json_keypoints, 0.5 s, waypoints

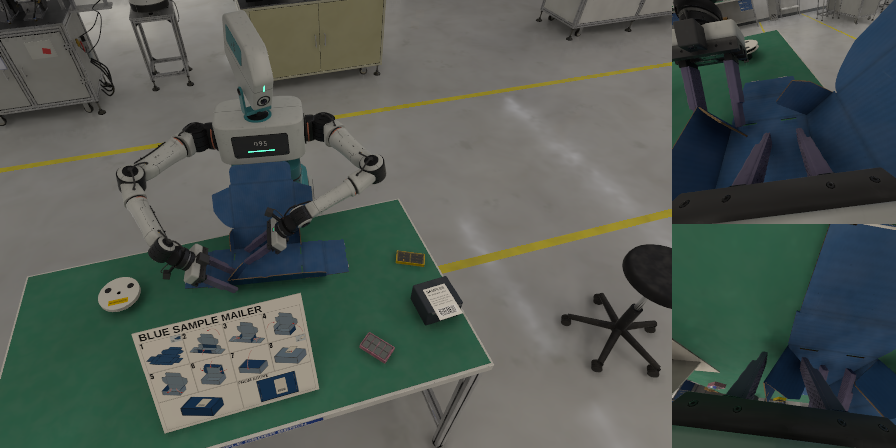R 567 -124 32, 0 69 -72, -100 0 0, 61. L 451 -77 19, 1 -77 -64, -100 -1 -1, 46. Base. Camera 1448 127 1182, -69 8 -72, 12 99 -1
{"right": {"points": [566.7, -207.1, 118.2, 607.6, -123.9, 32.0, 527.0, -123.6, 31.7]}, "left": {"points": [449.9, 14.7, 96.4, 418.3, -77.6, 19.2, 483.9, -77.1, 19.6]}, "base": [0.0, 0.0, 0.000]}

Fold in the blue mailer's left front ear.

{"right": {"points": [564.2, -195.2, 116.6, 596.4, -111.9, 30.4, 532.8, -111.8, 30.2]}, "left": {"points": [447.0, 14.6, 74.7, 414.3, -73.1, -7.2, 479.8, -73.3, -7.0]}, "base": [0.2, 0.1, 0.000]}
